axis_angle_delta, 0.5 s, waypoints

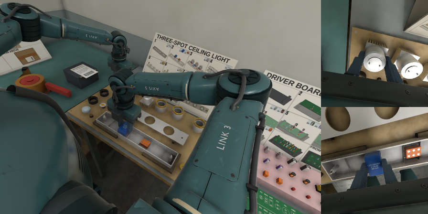R 354 47 48, -1 0 -100, 0 -100 0, 33. L 575 258 45, 0 0 -100, -1 -100 0, 45. Base. Camera 87 -194 512, 66 28 -70, 49 -86 13

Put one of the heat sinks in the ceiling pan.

right position: 0.0 0.0 -1.2; gripper: 0.0
left position: 0.0 0.0 0.1; rotation: 0.56 -0.82 0.14 0.3; gripper: 3.6
base: -0.1 0.0 0.0
